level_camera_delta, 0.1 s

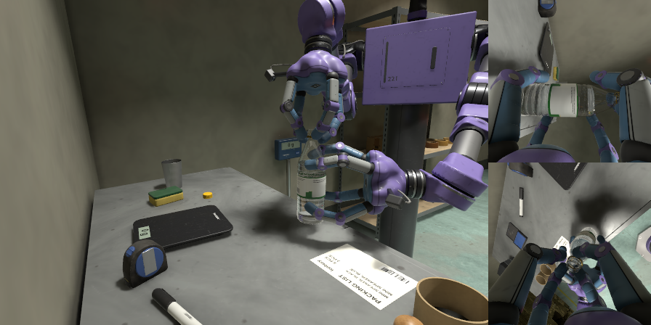R 142 87 577, -15 94 -31, 92 24 30, 27, tips 0 -21 175, 25 -4 177, -3 26 177, -18 0 174. L 150 192 581, -96 0 29, -21 -71 -67, 111, tips 0 66 179, 65 0 179, 0 -65 179, -65 0 179. Camera 1173, -1 24 97, 100 5 0

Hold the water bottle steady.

R500499500500500500486t500499500i495504497m503495497r498500501 L500500500500500500484t500497500i496500500m500504500r504500500
